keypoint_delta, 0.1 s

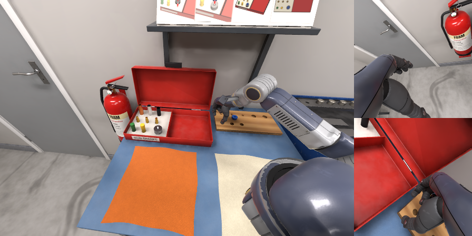R 192 402 449, 0 100 0, -34 0 94, 28, tips 15 17 124, 15 77 126, 6 44 74, -9 40 66, -22 39 59. L -480 174 209, 0 100 0, 41 0 -91, 96, tips 15 12 123, 21 -106 124, 4 -106 125, -13 -107 122, -28 -104 102. Base. Head -24 42. Camera 1352, 0 67 74, 100 0 0

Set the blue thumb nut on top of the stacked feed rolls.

R532506520502499495502500505t500500500i500501500m500500500r499500500l500500500 L500500500499501500499501500 B500500500
